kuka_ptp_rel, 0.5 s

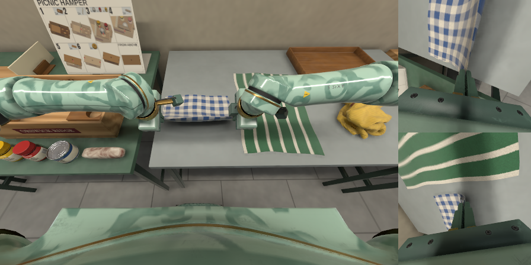R joints 98 40 -99 130 -155 102 -28, 454 -134 884, 40 0 -92, -92 0 -40, 2. L joints 89 41 -89 132 91 -110 36, 446 138 884, 39 0 -92, -92 -1 -39, 2. Torso joints 254. Base. Head 0 60. Camera 168 0 1271, 50 0 -87, 0 -100 0

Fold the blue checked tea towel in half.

R: PTP_REL {A1 10.80, A2 -8.39, A3 -25.54, A4 6.49, A5 -8.39, A6 -11.51, A7 28.24}
R: GRIP(3.0)
L: PTP_REL {A1 -7.98, A2 -0.25, A3 -6.93, A4 6.41, A5 -15.05, A6 -2.97, A7 9.44}
L: GRIP(2.5)
